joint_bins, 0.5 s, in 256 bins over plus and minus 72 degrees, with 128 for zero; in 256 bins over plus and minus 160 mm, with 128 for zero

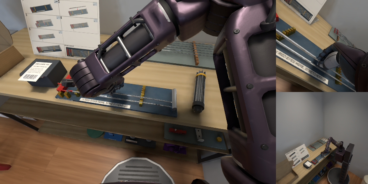R joints 125 -3 -110 118 79 -76 133, 391 112 806, 3 8 -100, 98 -18 2, 1, tips 12 31 104, 20 45 105, 6 46 105, -8 34 52, -18 33 47. Torso joints 432. Base. Head 2 52. Camera 126 2 1147, 62 2 -79, 4 -100 0

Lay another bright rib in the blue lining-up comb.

128 128 128 128 128 128 128 0 128 128 128 128 128 128 128 128 128 128 128 128 128 128 128 128 128 128 128 128 128
